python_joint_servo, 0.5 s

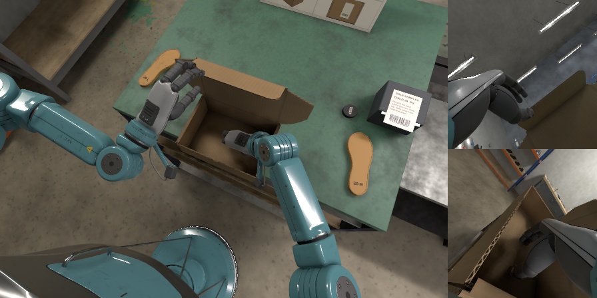R joints 53 21 -58 77 70 -58 -50, 522 -43 18, 18 0 -98, 9 100 2, 60, tips 13 9 124, 21 83 125, 4 84 125. L joints 81 34 -102 125 -35 -86 100, 528 54 294, 90 -17 -40, -39 7 -92, 27, tips 15 -25 124, 21 -68 125, 2 -66 125. Torso joints 360. Base. Camera 309 -160 707, 26 22 -94, 45 -89 -8
right.servo_j([0.928, 0.368, -1.016, 1.340, 1.227, -1.018, -0.879])
right.gripper.move(0.060)
right.move_thumb(0.013, 0.009, 0.124)
right.move_index(0.021, 0.083, 0.125)
right.move_middle(0.004, 0.084, 0.125)
left.servo_j([1.413, 0.587, -1.772, 2.181, -0.612, -1.500, 1.747])
left.gripper.move(0.027)
left.move_thumb(0.015, -0.025, 0.124)
left.move_index(0.021, -0.068, 0.125)
left.move_middle(0.002, -0.066, 0.125)
torso.move(0.360)
base.move(0.000, 0.000, 0.000)

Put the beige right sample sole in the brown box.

right.servo_j([0.926, 0.349, -1.011, 1.278, 1.254, -1.007, -0.933])
right.gripper.move(0.058)
right.move_thumb(0.015, 0.010, 0.125)
left.servo_j([1.436, 0.617, -1.750, 2.233, -0.521, -1.485, 1.698])
left.gripper.move(0.038)
left.move_thumb(0.015, -0.018, 0.124)
left.move_index(0.021, -0.076, 0.125)
left.move_middle(0.004, -0.076, 0.125)
